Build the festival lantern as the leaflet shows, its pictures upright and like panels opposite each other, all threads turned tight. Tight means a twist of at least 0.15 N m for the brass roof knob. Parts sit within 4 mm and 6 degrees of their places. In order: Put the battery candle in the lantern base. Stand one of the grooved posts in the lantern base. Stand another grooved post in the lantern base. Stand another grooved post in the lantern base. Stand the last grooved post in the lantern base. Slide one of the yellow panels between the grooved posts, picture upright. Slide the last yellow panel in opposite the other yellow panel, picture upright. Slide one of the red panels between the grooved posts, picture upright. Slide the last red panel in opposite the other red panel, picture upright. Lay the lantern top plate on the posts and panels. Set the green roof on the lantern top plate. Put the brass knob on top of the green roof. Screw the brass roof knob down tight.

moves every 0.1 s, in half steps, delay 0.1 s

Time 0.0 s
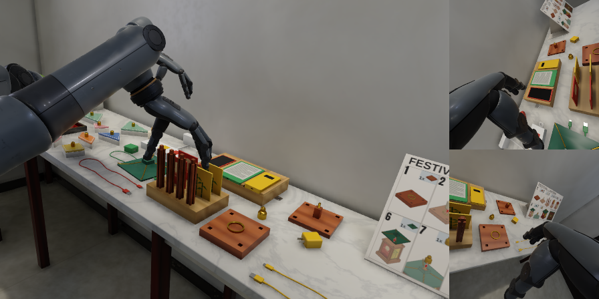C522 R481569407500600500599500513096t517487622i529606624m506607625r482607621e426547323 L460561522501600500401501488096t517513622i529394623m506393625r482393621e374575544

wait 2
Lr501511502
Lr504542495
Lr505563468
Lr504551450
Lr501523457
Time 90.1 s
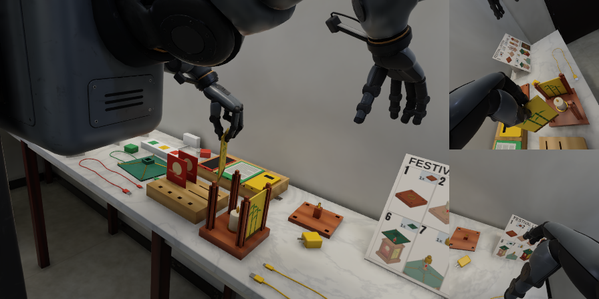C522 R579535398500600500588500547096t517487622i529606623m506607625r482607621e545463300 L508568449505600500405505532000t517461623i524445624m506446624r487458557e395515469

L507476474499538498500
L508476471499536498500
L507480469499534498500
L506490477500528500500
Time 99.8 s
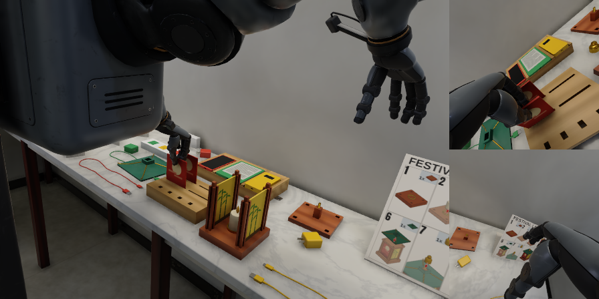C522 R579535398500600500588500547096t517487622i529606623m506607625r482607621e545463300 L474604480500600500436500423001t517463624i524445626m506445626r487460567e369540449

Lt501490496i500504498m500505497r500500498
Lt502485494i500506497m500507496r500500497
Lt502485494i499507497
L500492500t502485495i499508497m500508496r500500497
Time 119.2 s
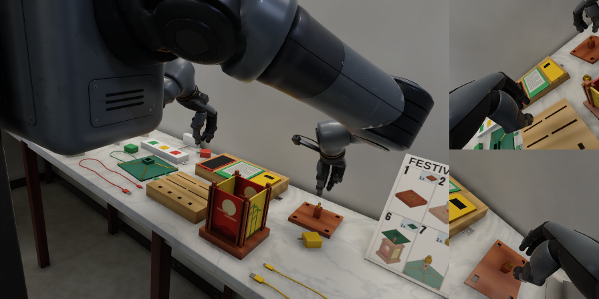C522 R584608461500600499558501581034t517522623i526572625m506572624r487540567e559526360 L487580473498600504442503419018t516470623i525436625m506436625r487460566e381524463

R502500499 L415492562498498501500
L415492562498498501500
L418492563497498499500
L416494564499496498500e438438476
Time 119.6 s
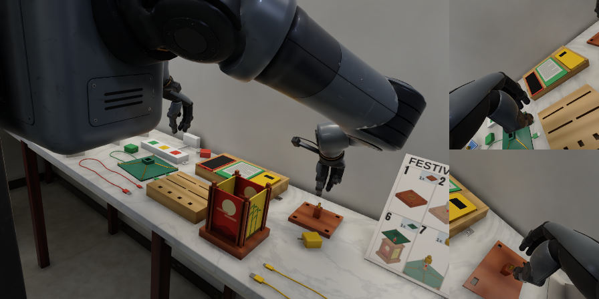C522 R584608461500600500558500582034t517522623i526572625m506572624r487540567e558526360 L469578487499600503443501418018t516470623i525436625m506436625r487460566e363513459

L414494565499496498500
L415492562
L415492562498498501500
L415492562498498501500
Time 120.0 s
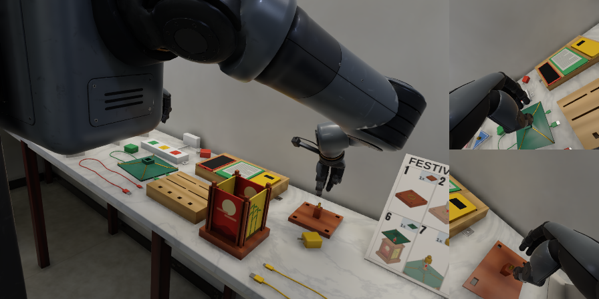C522 R584608461500600500558500582034t517522623i526572625m506572624r487540567e559526360 L450576501500600502445501417018t516470623i525436625m506436625r487460566e353500453

L420492562497496499500
L426494557
L440496545
L459496530
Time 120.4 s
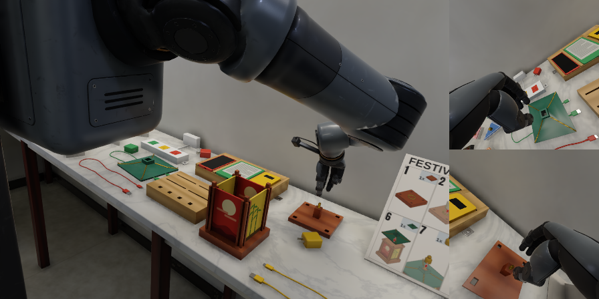C522 R584608461500600500558500582034t517522623i526572625m506572624r487540567e559526360 L433575513500600500446500416018t516470623i525436625m506436625r487460566e348491448

L479498516
hold
hold
hold
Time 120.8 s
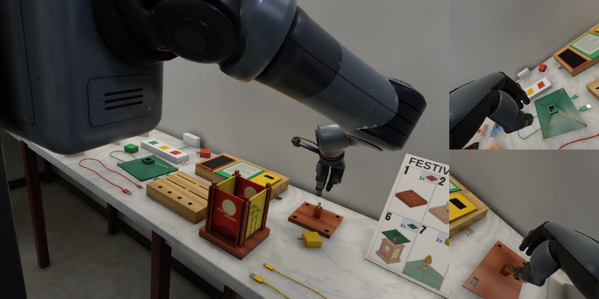C522 R584608461500600500558500582034t517522623i526572625m506572624r487540567e559526360 L429574516500600500446500416018t516470623i525436625m506436625r487460566e348490448

hold
R500510500
R502524499
R503542496500502500500
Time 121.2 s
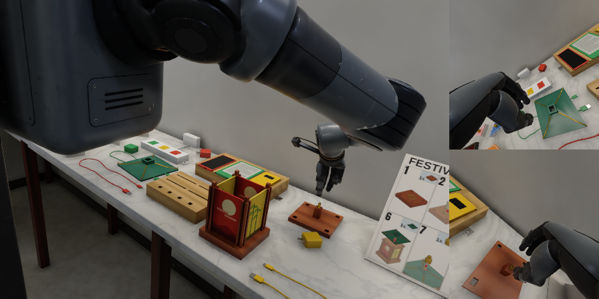C522 R584609461500600500558500582034t517522623i526572625m506572624r487540567e558527361 L429574516500600500446500416018t516470623i525436625m506436625r487460566e348490448

R503554496 L500500500
R501558497
R502554499
R500542500
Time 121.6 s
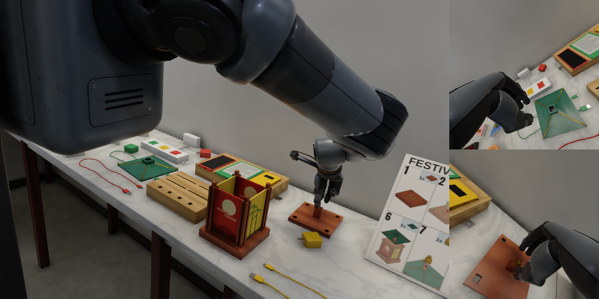C522 R585621461500600500558500581034t517522623i526572625m506572624r487540567e553532365 L429575516500600500446500416018t516470623i525436625m506436625r487460566e348490448

R499530498
hold
R500504500
hold
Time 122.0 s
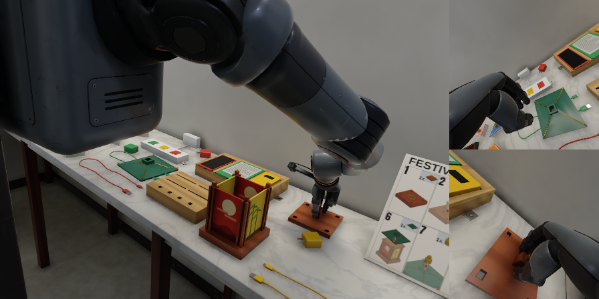C522 R585626461500600500558500581034t517522623i526572625m506572624r487540567e551534366 L429575516500600500446500416018t516470623i525436625m506436625r487460566e348490448

hold
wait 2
R500498500
R501498502
hold
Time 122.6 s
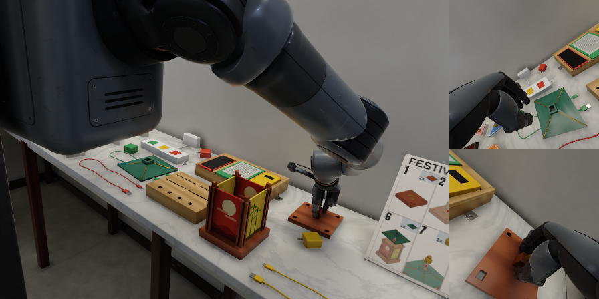C522 R585626461500600500559500581034t517522623i526572625m506572624r487540567e551534367 L429575516500600500446500416018t516470623i525436625m506436625r487460566e348490448

hold
hold
Rt500504500i500495500m500495500
hold
Rt500504500i500495500m500495500
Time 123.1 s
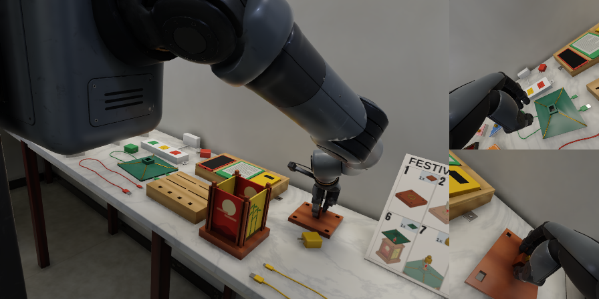C522 R585626461500600500559500581028t517524623i525568625m506568624r487540567e551534367 L429575516500600500446500416018t516470623i525436625m506436625r487460566e348490448

Rt500503500i500495500m500495500
Rt500499500i500495500m500495500
Rt500498500i499495500m500495500
Ri499494500m500495500
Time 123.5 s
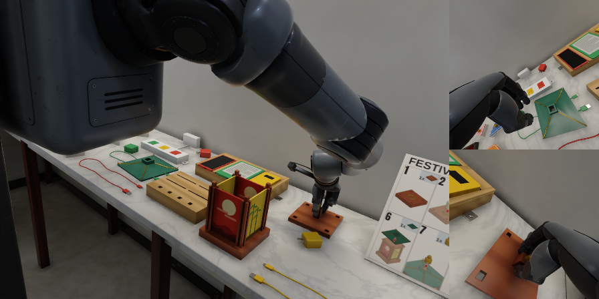C522 R585626461500600500559500581022t517524623i525562625m506563624r487540567e551534367 L429575516500600500446500416018t516470623i525436625m506436625r487460566e348490448

Ri499494500m500495500
Ri499494500m500495500
Ri500500499m500495500
Rm500497500
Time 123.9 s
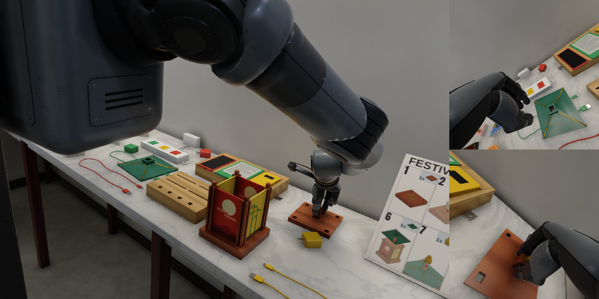C522 R585626461500600500559500581018t517523624i524557625m506557625r487540567e551534367 L429575516500600500446500416018t516470623i525436625m506436625r487460566e348490448

Rt501510499i500495499m500498499r500500499
Rt501517497i499491498m500495497r500500497
Rt502522494i499488496m500492495
R500494500r500500497
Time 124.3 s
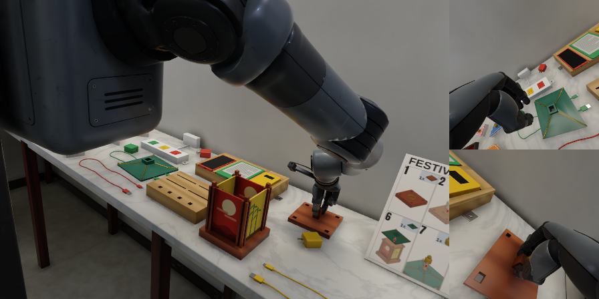C522 R585626461500600500559500581015t517525624i524556625m506557625r487540564e551534367 L429574516500600500446500416018t516470623i525436625m506436625r487460566e348490448

R500480500t502522494i499488496m500490495r500500497
R499456503t502521494r500500497
R493430504i499487496r500500497
R481410499
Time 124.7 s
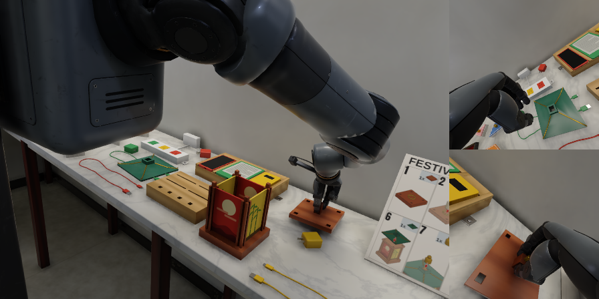C522 R584618462500600500559500581015t517525624i524556625m506557624r487540561e555530363 L429575516500600500446500416018t516470623i525436625m506436625r487460566e348490448

R465404489500502500500m500490496r500501497e535460450
R451406476
R441412465
R436418459r500501499
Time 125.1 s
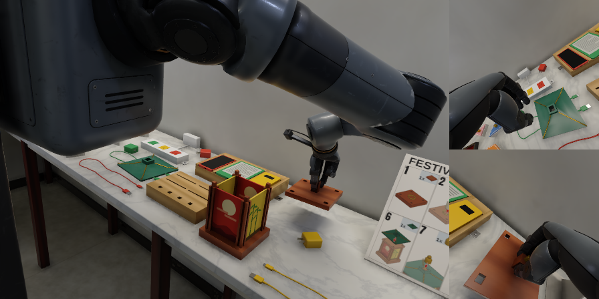C522 R575598457501600500559499581015t516525624i524556625m506556625r487541558e563521352 L429575516500600500446500416018t516470623i525436625m506436625r487460566e348491448

R430426457
R426434453499502503500
R422442450
R418454450
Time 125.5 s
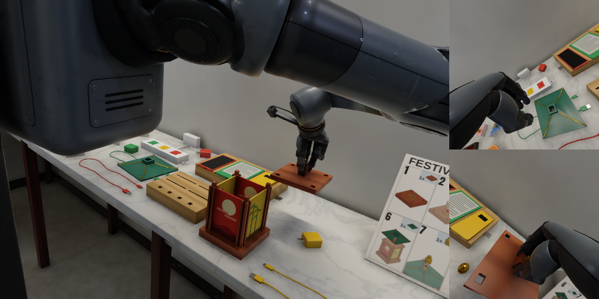C522 R559583447500600501560499580015t516525624i524556625m506556625r487542557e566513342 L429575516500600500446500416018t516470623i525436625m506436625r487460566e348491448

R412470449
R413488451498500501500
R418502455
R431510464498502501500
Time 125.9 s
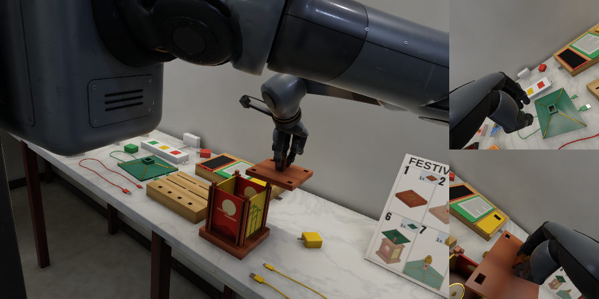C522 R541580436500600501560499580015t516525624i524556625m506556625r487542557e566511337 L429574516500600500446500416018t516470623i525436625m506436625r487460566e348491448

R453512475
R475508486
hold
R497500499
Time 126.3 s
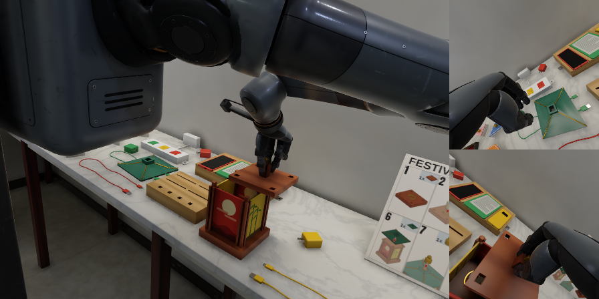C522 R534581432500600500561500579015t516525624i524556625m506556625r487542557e566513337 L429575516500600500446500416018t516470623i525436625m506436625r487460566e348491448

hold
hold
R488500502
R474502502503500501500
R457502504505502502500
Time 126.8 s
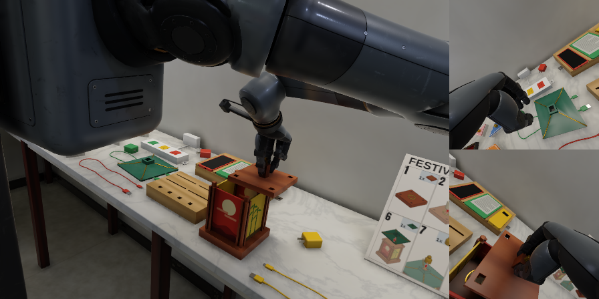C522 R532582432500600500561500579015t516525624i524556625m506556625r487542557e566514339 L429575516500600500446500416018t516470623i525436625m506436625r487460566e348491448

R446502505505502502500
R451502505504500500500
R465502502504500500500
R482506500
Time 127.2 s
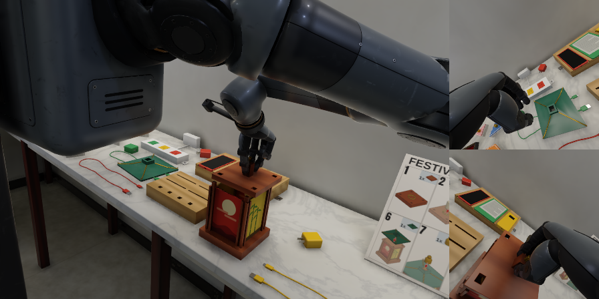C522 R522583433499600504561497579015t516525624i524556625m506556625r487542557e564519343 L429575516500600500446500416018t516470623i525436625m506436625r487460566e348491448

R497510499
R502514499
R500516500t503521494i499487494m500491495r500501499
R498516501
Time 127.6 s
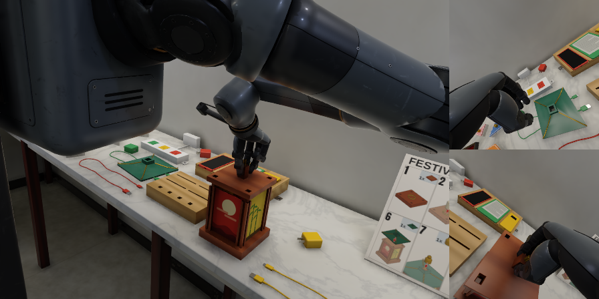C522 R521585433499600505562497579015t516525624i524556625m506556625r487542557e564521343 L429574516500600500446500416018t516470623i525436625m506436625r487460566e348491448

R500516500e494514497
hold
R501502497
hold
